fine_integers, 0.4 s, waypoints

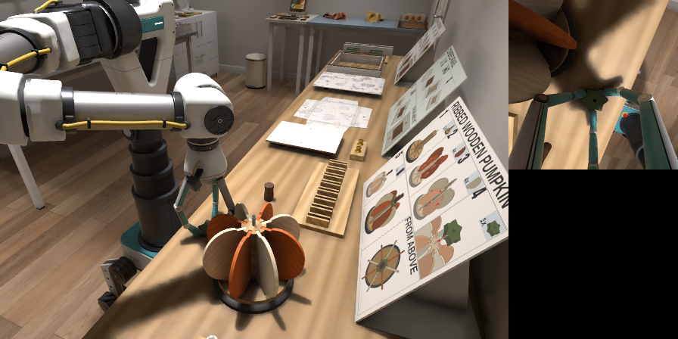R 422 -243 812, 1 0 -100, -99 13 -1, 43, tips 0 -23 200, 25 15 200, -26 15 200. Camera 757 -675 1303, -40 75 -53, 88 48 1
42196,-24348,81226,-20618,23579,-183,4258,0,-2348,19991,2522,1500,19962,-2623,1509,19968

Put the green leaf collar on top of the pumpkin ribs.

42296,-24523,81226,-20459,23805,-12,2500,0,-1006,19460,710,389,19345,-685,404,19350
